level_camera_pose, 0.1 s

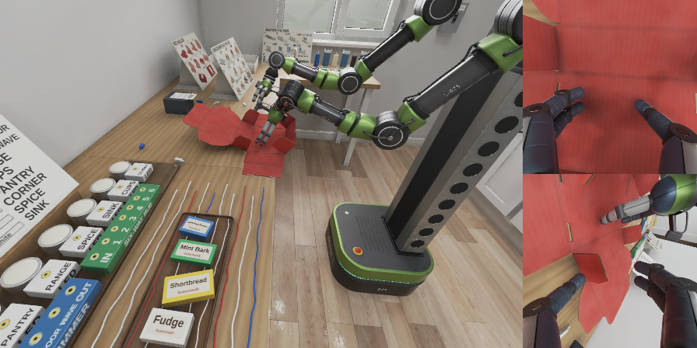R -10 412 1028, -37 46 -81, 11 -84 -53, 68, tips 0 -43 145, 12 42 147, -12 42 147. L 20 482 872, -46 88 -3, 11 9 99, 70, tips 0 44 146, 12 -43 147, -12 -43 147. Base. Camera 506, 2 62 79, 100 -4 0
R497603507463546419511416447068t500500500i500500500m500500500 L505621468454588497511509599070t500500500i500500500m500500500 B500500500

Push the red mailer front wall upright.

R499605512462536415537421451055t500504500i500497500m500497500 L505624468454589494511513599081t500511501
